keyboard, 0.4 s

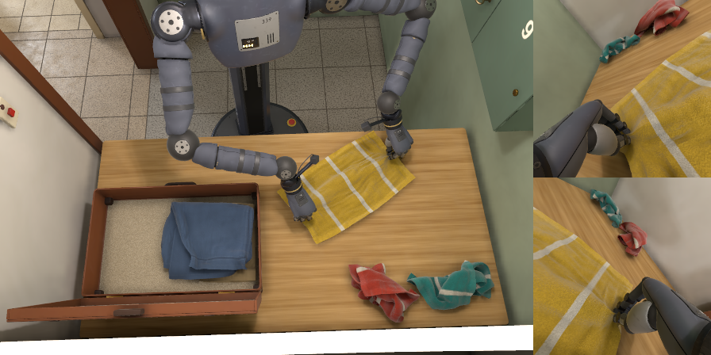R 103 1362 390, 1 100 -1, 55 -1 -83, 0, tips 16 39 125, 21 50 126, 5 51 126, -13 47 121, -28 49 109. L 416 1362 596, 1 100 -1, -55 1 83, 0, tips 16 -40 125, 22 -53 126, 3 -49 126, -12 -46 122, -28 -49 109. Base. Camera 1402, -2 94 35, 100 2 0

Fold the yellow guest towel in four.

R> a1 r30 k2 l1 L> d1 r30 k2 l1
